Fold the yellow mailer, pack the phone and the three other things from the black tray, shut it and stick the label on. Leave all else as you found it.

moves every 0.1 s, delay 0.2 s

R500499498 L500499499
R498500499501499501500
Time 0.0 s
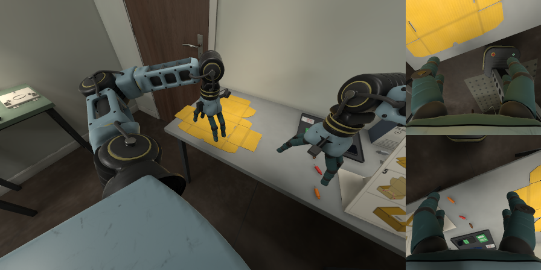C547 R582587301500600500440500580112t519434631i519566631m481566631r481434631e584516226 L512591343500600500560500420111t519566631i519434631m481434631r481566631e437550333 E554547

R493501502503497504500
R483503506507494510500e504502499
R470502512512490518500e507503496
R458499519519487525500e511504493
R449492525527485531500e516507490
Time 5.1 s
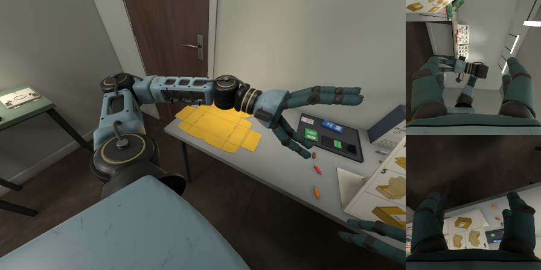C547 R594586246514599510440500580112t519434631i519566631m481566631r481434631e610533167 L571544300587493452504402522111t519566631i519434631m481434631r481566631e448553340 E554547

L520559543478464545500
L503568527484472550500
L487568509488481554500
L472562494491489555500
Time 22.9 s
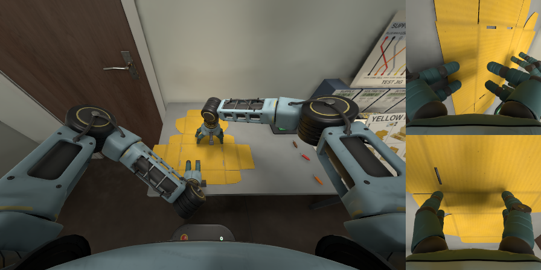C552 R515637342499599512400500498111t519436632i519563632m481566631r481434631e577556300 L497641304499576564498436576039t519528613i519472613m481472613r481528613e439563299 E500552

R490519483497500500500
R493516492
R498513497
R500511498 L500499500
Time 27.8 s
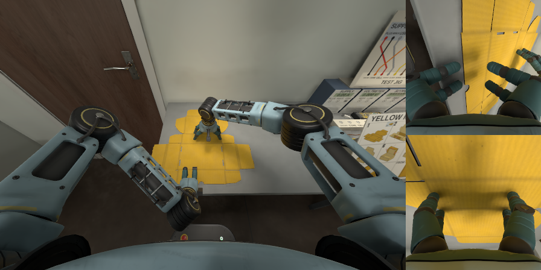C552 R512642357499598517400500499112t518433631i519566631m481566631r481434631e567562301 L494642297499577564500436577038t519528613i519473612m481474612r481528613e440563300 E500552

hold
Lm500496502
Rt500502501 Li500496502
R500506499
R500508499t501502501 Lm500495502
R500509500i500499500 L501501501i500495502
L502501504m500495502
L503501506
R501509499t500503501 L504502508i500495502m500495502
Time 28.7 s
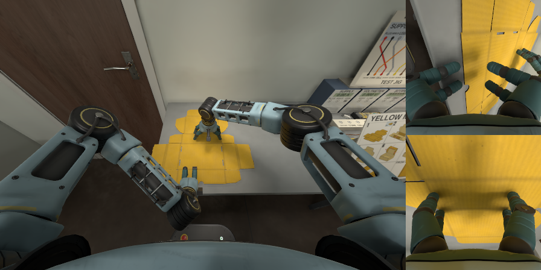C552 R512642358499598517400499499112t519433631i519566631m481566631r481434631e567562301 L494642298499577564500436577039t519528613i519473612m481473612r481528613e439563300 E500552

L504502509m500495502
L504502509
Rt501503502 L504502509
Ri500498501 L504501509
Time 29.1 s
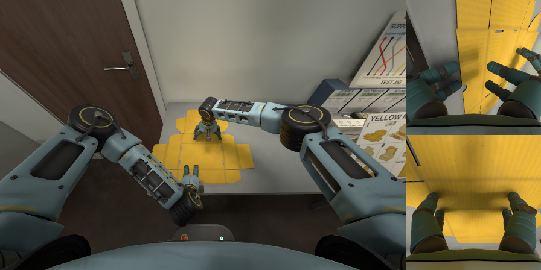C552 R512642358499599517400500499112t518433630i519567630m481566631r481434631e567562301 L496642300499577564500436577039t519528613i519472612m481472612r481528613e439563300 E500552

Rt501504502 L503501508
Lm500495503
Lm500495502
Ri500498502 Li500496502
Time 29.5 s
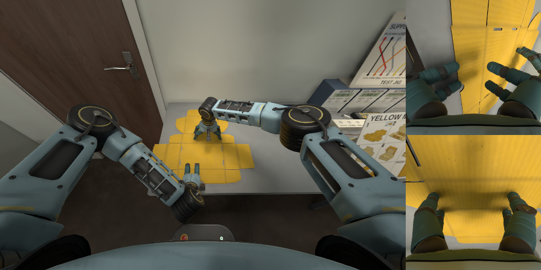C552 R513642358500598518400500499112t518433631i519567630m481566631r481434631e567562302 L496642301499578563500437578040t519528613i519471613m481471613r481528613e440562301 E500552

hold
hold
Rt501504501 L502501507i500497501
Ri500497501 L502499506
Rt501505501 L502496506503499499500m500496501
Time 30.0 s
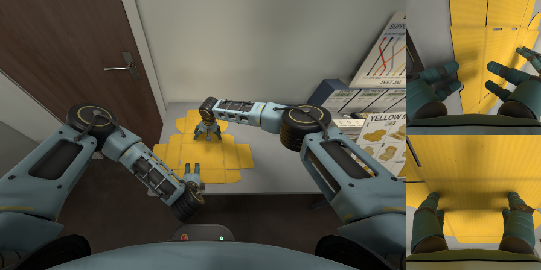C552 R513642358499598518400499499112t518433631i519567631m481566631r481434631e567562302 L496642301499578563500437578040t519528613i519471613m481471613r481528613e440562301 E500552

L502493505i500498500m500497501
L501490505i500499499m500498500
Rt502505502 L501486505503500500500i500500498m500500499
Ri500496502 L500482506503500500500i500501498m500500498
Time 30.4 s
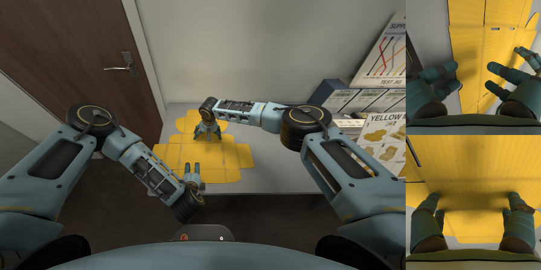C552 R512642358499598517400499499112t518434630i519567631m481566631r481434631e567562301 L497640301499577564499436577042t519528613i519469615m481469615r481528613e439561301 E500552

Ri500495502 L500479507504500500500m500501498
Rt502505503 L501484507i500502497m500501498
L501491506m500501498
Lm500501498
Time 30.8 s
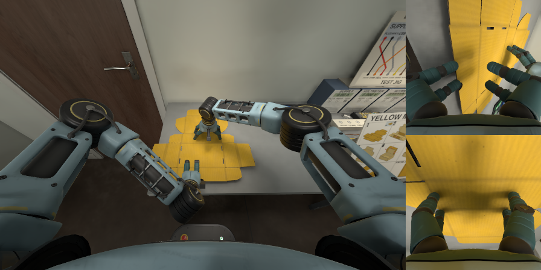C552 R512642358499598518400499499112t519434631i519567631m481566631r481434631e567562301 L497633302500575566500434575041t519528613i519471613m481471613r481528613e439558301 E500552

Ri500495501 Li500501498m500500498
hold
hold
L501487509503500500500m500499499
